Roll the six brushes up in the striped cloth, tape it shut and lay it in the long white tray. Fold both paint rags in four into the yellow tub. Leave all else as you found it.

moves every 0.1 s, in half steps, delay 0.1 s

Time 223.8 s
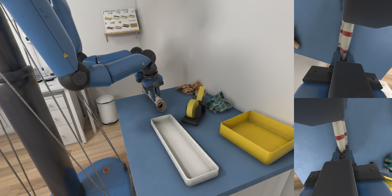C525 R506589430513597520591480536017e441531365 L496589455523597494408519465019e405533455

R509498502508500478492 L509498502508500478490
R509498502509500476492 L511498502507500476500
R509498502509500476492 L509498502509500476491
R507496503510500478500 L507498503510500478491
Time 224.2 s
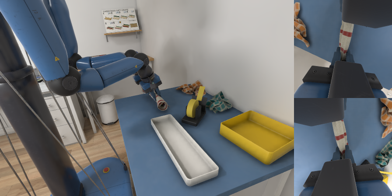C525 R508589431530592526586463534016e435532359 L498589455540592500413537467018e396533455

R506496501510500478500 L506498501508500478491
R506500501508498478500 L506500501508500478500
R504502501508498478500 L504502501508498478500
R502504502508500480500 L502504502508500480500
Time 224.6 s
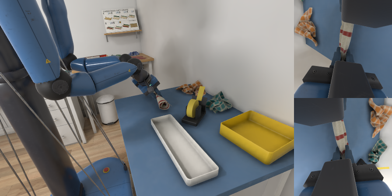C525 R509588431544584532578446531016e430533355 L500588456555584506421554469018e389532456

R500508500509500482500 L500508500508500480500
R498510500509500482500 L500512500506500480500
R496512499506500480500 L496514499507500482500
R496510499506500480500 L496512499509500482500
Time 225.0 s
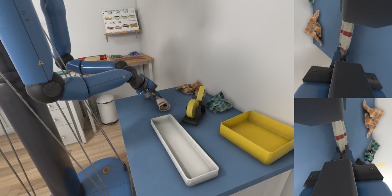C525 R509590431556574537570434527016e426533350 L500591456566574511430566473018e384532457

R495510497507500482500 L494510499509500482500
R493510497507500484500 L494510499507500482500
R489510496507500484500 L490510500505500485500
R485510497505500487500 L485510497505500487500
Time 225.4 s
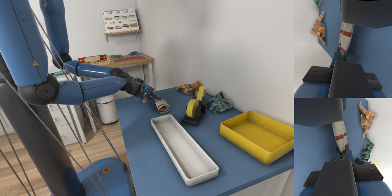C525 R508593431566564540560424523016e423533347 L499593455576564515440577476017e380531458

R485510495505500487500 L483510497505500487500
R485508495505500487500 L483510495505500487500
R487506497
hold
